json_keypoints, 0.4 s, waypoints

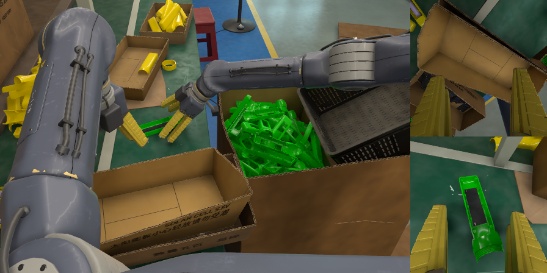R 873 -44 773, 54 41 -73, 68 -72 10, 105. L 668 272 992, 0 0 -100, 6 -100 0, 110. Camera 248 485 1453, 49 -56 -67, -76 -65 0
{"right": {"points": [807.7, -92.8, 861.5, 830.1, 1.4, 766.9, 915.6, -89.1, 779.9]}, "left": {"points": [667.9, 272.4, 1111.7, 671.8, 207.5, 991.7, 664.1, 337.4, 991.7]}}

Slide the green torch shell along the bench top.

{"right": {"points": [808.5, -91.9, 861.6, 844.6, -12.3, 769.0, 902.8, -74.0, 777.9]}, "left": {"points": [667.8, 272.5, 1111.7, 671.7, 207.6, 991.7, 664.0, 337.5, 991.6]}}
